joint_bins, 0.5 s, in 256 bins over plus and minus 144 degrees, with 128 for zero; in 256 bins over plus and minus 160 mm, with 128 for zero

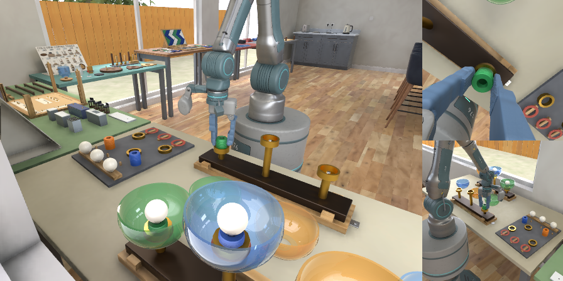R joints -24 12 136 0 32 155, 360 145 110, 0 1 -100, 74 -67 0, 36. Torso joints 119. Base. Camera 737 805 484, -43 -79 -44, -88 47 1

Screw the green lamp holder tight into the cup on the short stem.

128 128 128 127 128 135 131 128 128 128 128
